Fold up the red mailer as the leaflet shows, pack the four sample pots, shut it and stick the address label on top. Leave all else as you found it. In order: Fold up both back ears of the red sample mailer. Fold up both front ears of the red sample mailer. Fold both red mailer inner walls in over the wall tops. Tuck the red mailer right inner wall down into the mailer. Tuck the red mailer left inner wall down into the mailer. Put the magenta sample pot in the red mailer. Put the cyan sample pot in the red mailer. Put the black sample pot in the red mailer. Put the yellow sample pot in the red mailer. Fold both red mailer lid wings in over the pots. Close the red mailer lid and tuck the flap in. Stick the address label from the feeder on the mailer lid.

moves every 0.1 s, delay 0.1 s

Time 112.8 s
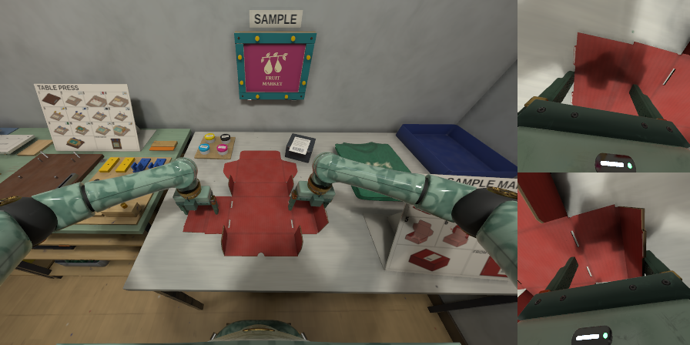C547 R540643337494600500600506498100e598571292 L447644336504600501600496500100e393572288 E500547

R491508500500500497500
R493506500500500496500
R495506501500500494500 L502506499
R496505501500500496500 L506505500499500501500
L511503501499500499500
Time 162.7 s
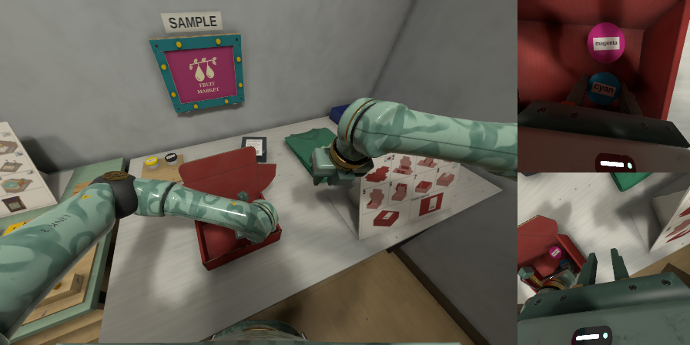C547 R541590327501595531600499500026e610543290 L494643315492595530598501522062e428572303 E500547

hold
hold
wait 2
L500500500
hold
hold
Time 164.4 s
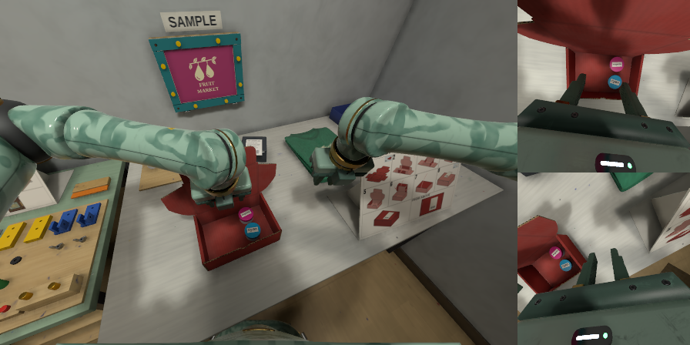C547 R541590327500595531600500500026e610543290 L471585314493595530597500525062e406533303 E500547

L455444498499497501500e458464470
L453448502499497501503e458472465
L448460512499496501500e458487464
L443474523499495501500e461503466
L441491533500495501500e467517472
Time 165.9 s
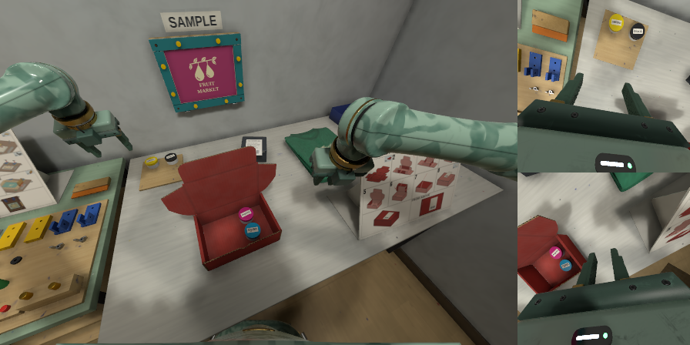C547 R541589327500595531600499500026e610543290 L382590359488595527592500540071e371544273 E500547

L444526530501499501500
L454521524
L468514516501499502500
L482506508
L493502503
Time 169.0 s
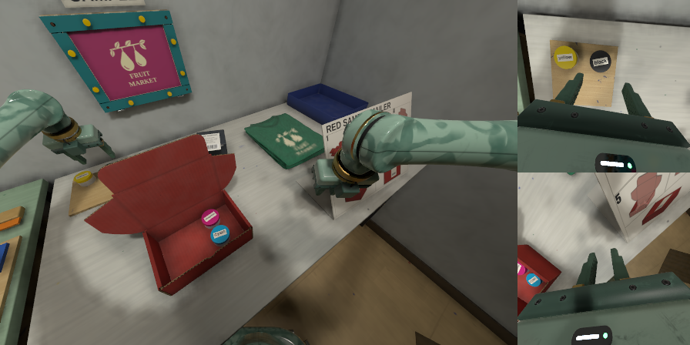C547 R541590319500595531600500500026e612535287 L364599361486595527591501541071e375557274 E500547

Re501498501 Le499508500
hold
hold
L500501500
hold
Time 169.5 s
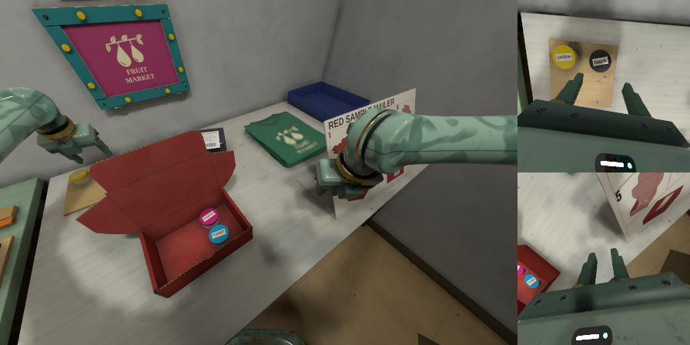C547 R541589318500595531600500500026e612533286 L364598360486595528591501542071e375558273 E500547

L498503502
L494507507
L489513514
L486517518
L487515517500500500500
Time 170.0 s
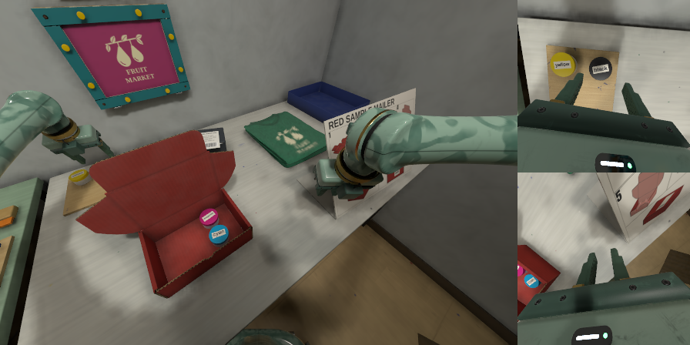C547 R541589318500595531600500500026e612533286 L360604366487595528591500542071e380558280 E500547

R501499499 L490511512
L494506507
L497502503
hold
L499500500500500500500
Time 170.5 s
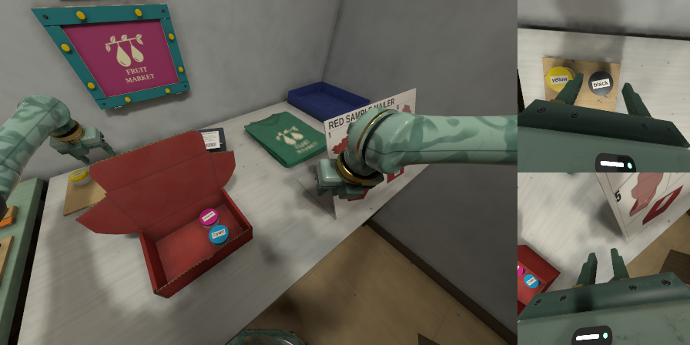C547 R541589318500595531600500500026e612533286 L357607370487595528591500541071e385557285 E500547

hold
hold
L500501500
L500508499
L500516498
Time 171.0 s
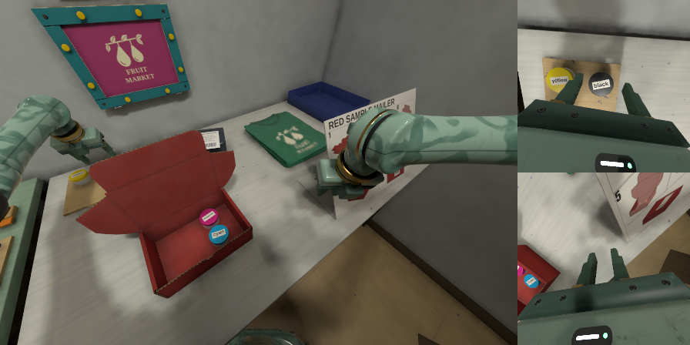C547 R541589318500595531600500500026e612533286 L357609370487595528591500541071e386558286 E500547

L500523497
L500525498
L500520499
L500512499501500500469
L500505499
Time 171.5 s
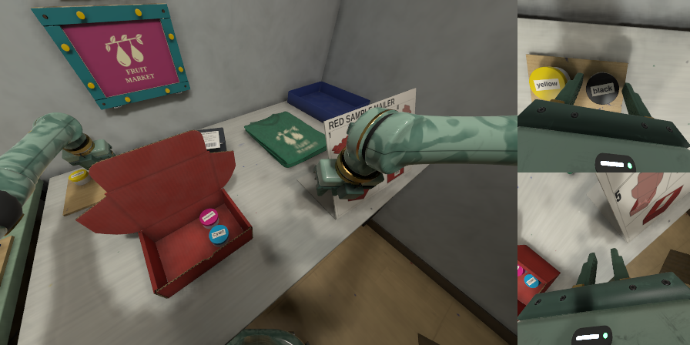C547 R541589318500595531600500500026e612533286 L357620369487595528591500542053e387562285 E500547

L500502499
hold
hold
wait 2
L502485497
L505468494
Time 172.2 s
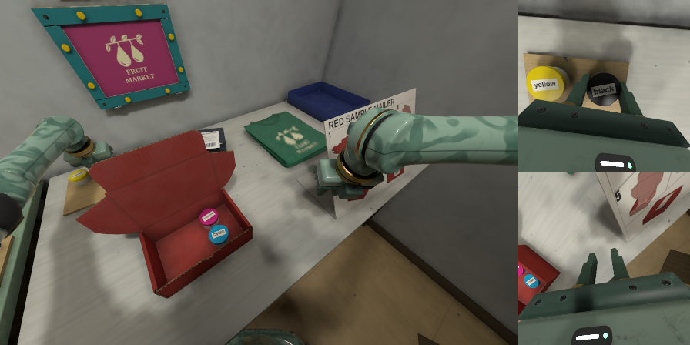C547 R541589318500595531600500500026e612533286 L357618369487595528591500542051e386562284 E500547

L515456487
L527453479
R500500499 L534455473e475488473
L538458471
L540459470
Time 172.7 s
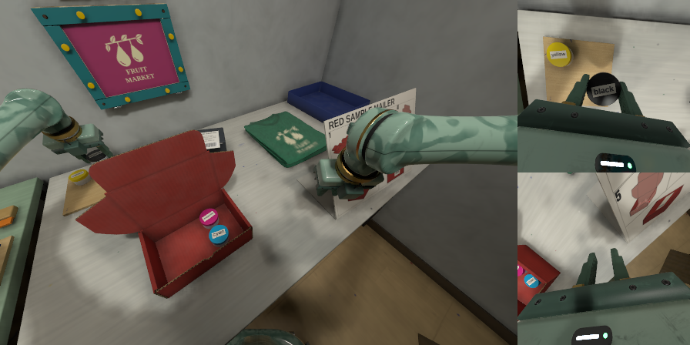C547 R541589318500595531600500500026e612533286 L373592356486595529591500541051e373557271 E500547

L540459470
L540459470
L540459470499500499500
L540459470
L539461471
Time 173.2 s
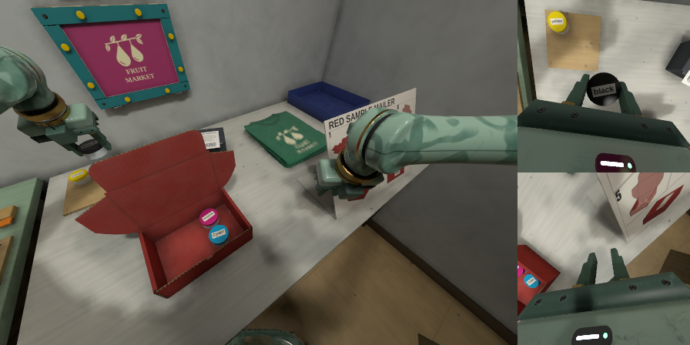C547 R541589318500595531600500500026e612533286 L395570339487595529591500541051e369547266 E500547

L532468476
L522477483
L512487491
hold
hold
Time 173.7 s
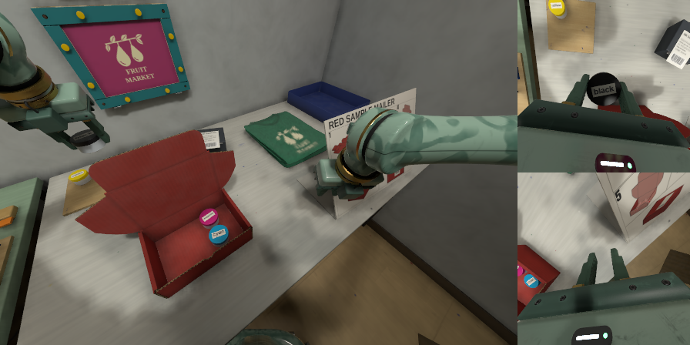C547 R541589318500595531600500500026e612533286 L403562333487595528591500541051e369541267 E500547

L500499499
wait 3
L500499499
hold
hold
R500499500 L501499499
R500494499e499493498 L501494499501500500500e499490496
R500486499e499483496 L500486498e499478493
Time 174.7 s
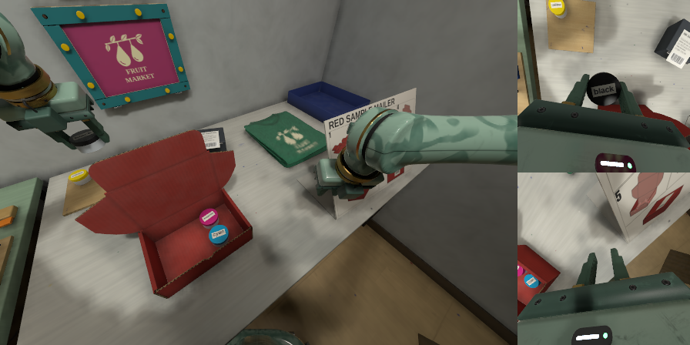C547 R541589319500595531600500500026e612533286 L403562334487595528591500541051e369541267 E500547

R500478498e499475494 L499477497e500471492
R500474498e498471493 L500473498e501468494
R500472500e498470493 L501472500e502468495
R500476500e498474494 L500476500e502472496
R500480500e499478495 L500480499e502477496
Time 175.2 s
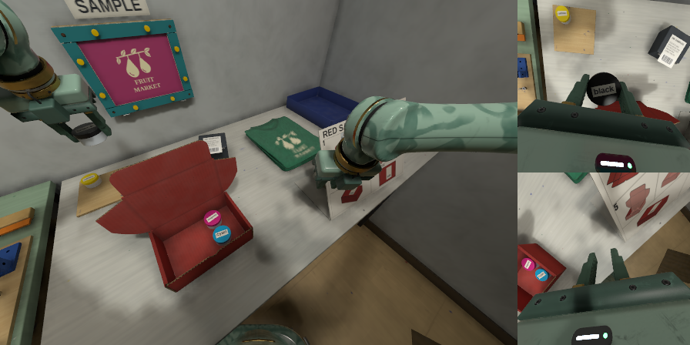C547 R541587324500595531600500500026e611530288 L403560338487595528591500541051e369536269 E500547

R500483499e499480495 L500482499e501479496
R500482500e499480495 L500482500e502478497
R500483500e498480496 L500484501e502478497
R500489500e498484497 L500490501e501482497
Le501491499
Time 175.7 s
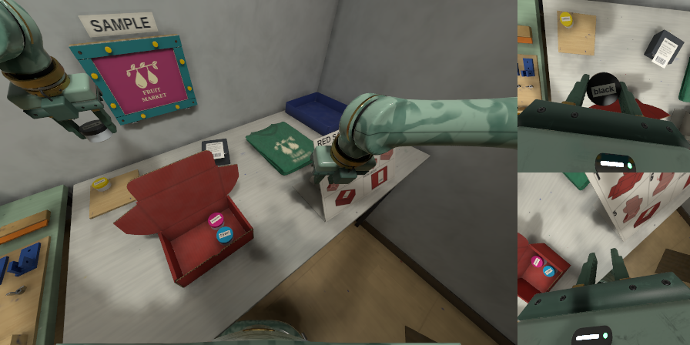C547 R541589328500595531600500500026e610529290 L403562343487595529591500541051e370534271 E500547

hold
R500500500
hold
hold
L514496490
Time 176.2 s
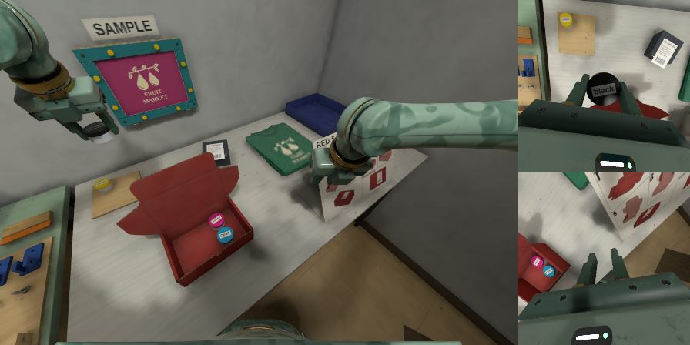C547 R541590328500595531600500500026e610529290 L403563343487595529591500541051e370534271 E500547

L531493481
L545491473
L554490468
L557491466499500499500
L558492466
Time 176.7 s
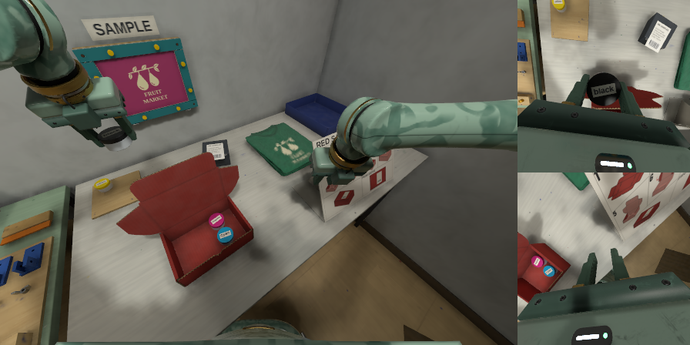C547 R541590328500595531600500500026e610529290 L427559328487595529591500541051e374526275 E500547

L559496467
L558502468
L549521472500501499500
L536542479e521514526
L517557488e511533522
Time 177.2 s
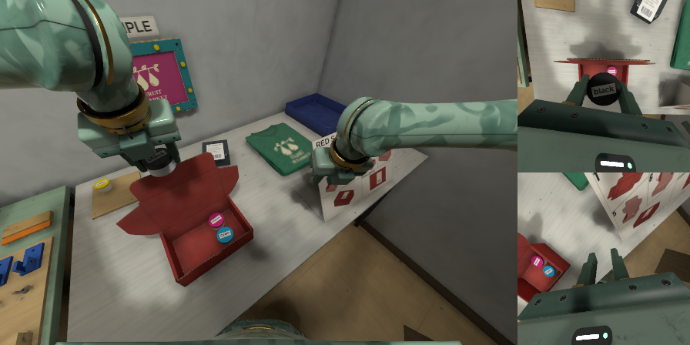C547 R541590328500595531600500500026e610529290 L453567313487595529591500541051e388519289 E500547

L501564495e499545511
L493566497e493552503
L491567497
L489566498
L486563498
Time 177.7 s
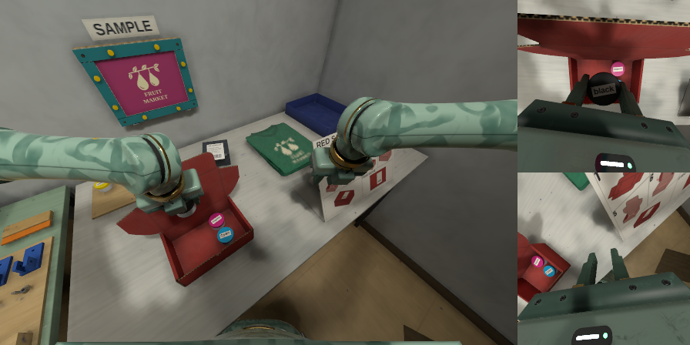C547 R541590328500595531600500500026e610529290 L451603312488595528591500541051e386545290 E500547

L487550498
L490535498
L495519499
L498507499500500501500
hold
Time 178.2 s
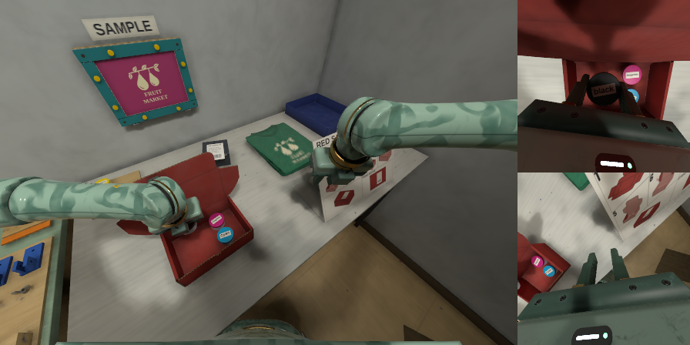C547 R541590328500595531600500500026e610529290 L447619311487595528591500541051e383556285 E500547

L500500500
hold
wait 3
L499511500
L498523501
L497531501
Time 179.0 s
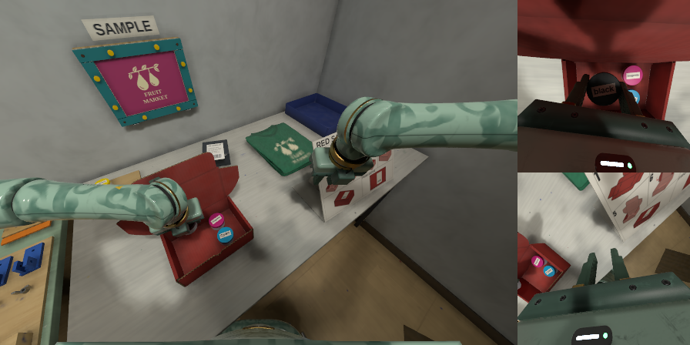C547 R541590328500595531600500500026e610529290 L446623312487595528591500541051e383559285 E500547

L497534502
L497536502500501499500
L497535501
L498526500
L499515500
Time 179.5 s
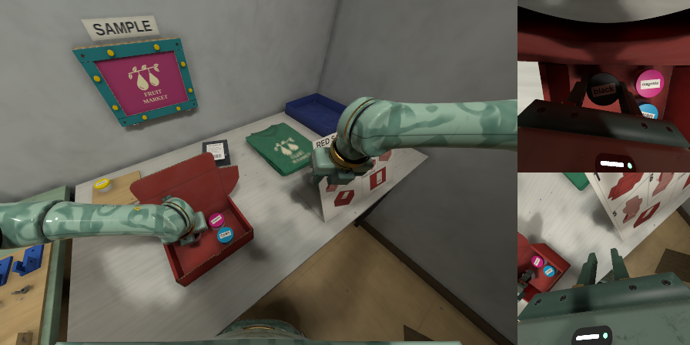C547 R541590328500595531600500500026e610529290 L445643313488595528591500541051e384569282 E500547

L500508499
L501504499500500500511
L501504499500500500500
hold
hold
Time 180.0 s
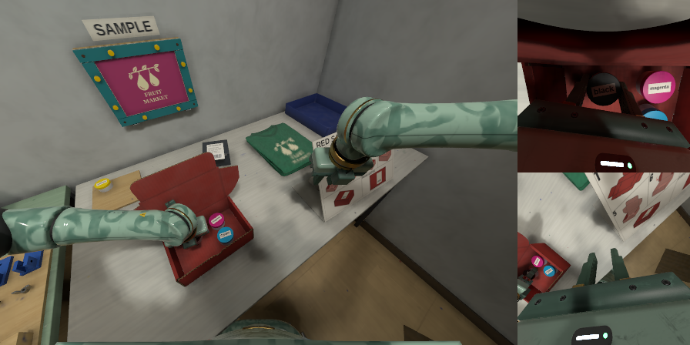C547 R541590328500595531600500500026e610529290 L445644313487595528591500541051e385570282 E500547

hold
hold
hold
hold
L500481500
L500461500
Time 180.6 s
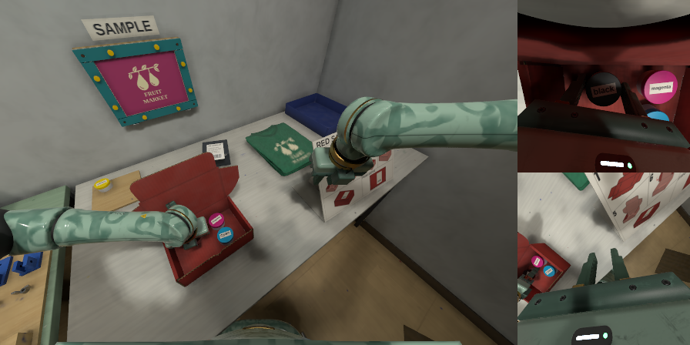C547 R541590328500595531600500500026e610529290 L445645313488595528591500541062e384569281 E500547

L501445500
L504434500
L509429499
L514429498500499500500e509452520
L517430498e512448520
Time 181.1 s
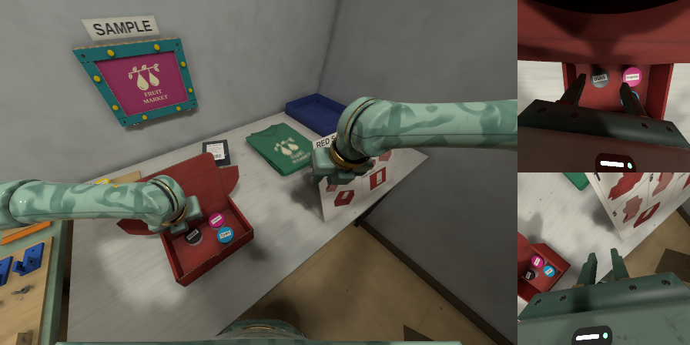C547 R541590328500595531600500500026e610529290 L448608312488595529591499541062e383550287 E500547

L517430499
L513429499
L506428501
L490435508e493461485
L472444515e481479476
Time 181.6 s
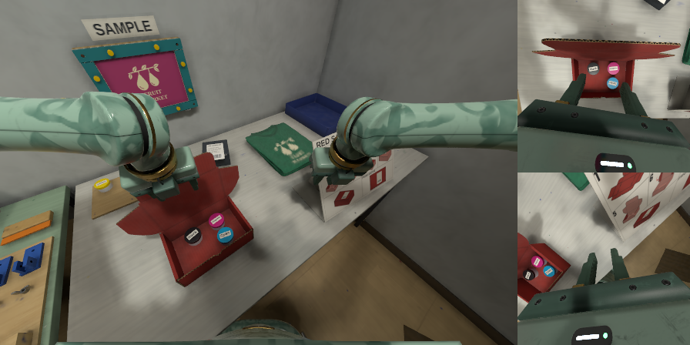C547 R541590328500595531600500500026e610529290 L453574313488595529591500541062e386523288 E500547

L453467522499500500500
L440489527499500500503
L435504528
L434512528
L436519526
